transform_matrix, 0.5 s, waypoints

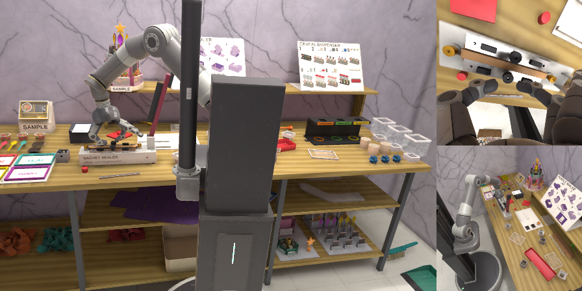R 426 495 110, 7 -14 -99, 42 -89 16, 34, tips 0 -33 159, 30 124 157, 0 23 160, -30 125 157. Base. Camera -1008 149 739, 91 -8 -40, -6 -100 7
matrix: 0.906 0.418 0.070 0.426 0.424 -0.895 -0.141 0.495 0.003 0.158 -0.987 0.110; gripper: 0.034; thumb: 0.000 -0.033 0.159; index: 0.030 0.124 0.157; middle: 0.000 0.023 0.160; ring: -0.030 0.125 0.157
base: 0.000 0.000 0.000

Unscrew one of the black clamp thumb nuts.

matrix: 0.904 0.423 0.070 0.427 0.428 -0.893 -0.141 0.495 0.003 0.157 -0.988 0.110; gripper: 0.024; thumb: 0.000 -0.025 0.158; index: 0.030 0.125 0.157; middle: 0.000 0.021 0.160; ring: -0.030 0.124 0.158
